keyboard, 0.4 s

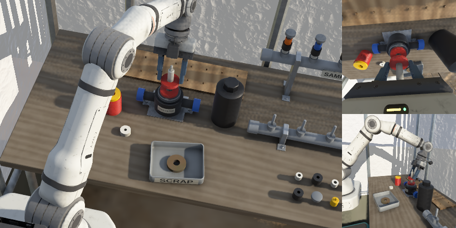R 73 1224 1084, -7 92 -39, 98 -1 -19, 53. Camera 1354, 5 79 61, 100 -6 0

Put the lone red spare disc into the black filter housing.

> f24 x8
